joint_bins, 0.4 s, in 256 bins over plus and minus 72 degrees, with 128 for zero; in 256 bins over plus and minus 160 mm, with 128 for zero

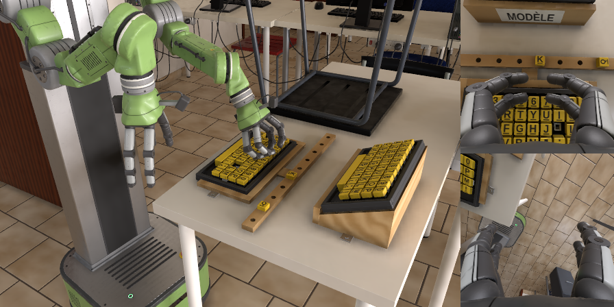R joints 1 0 28 91 108 162 162, 479 -197 210, 1 2 -100, 57 -82 -1, 126, tips 18 -74 147, 18 74 147, -18 74 147, -18 -74 147. L joints -11 -28 44 67 4 -61 131, 513 161 68, 54 8 -84, 14 -99 0, 26, tips 18 21 131, 18 -21 131, -18 -22 131, -18 22 131. Torso joints 806. Base. Camera 1092 -634 653, -58 63 -51, 75 66 -4

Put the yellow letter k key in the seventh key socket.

128 127 128 128 128 128 128 255 128 128 128 128 128 128 128 128 128 128 128 128 132 154 119 107 128 135 121 52 128 128 128 128 128 128 128 128 128 128 128 128 128 128 128 128
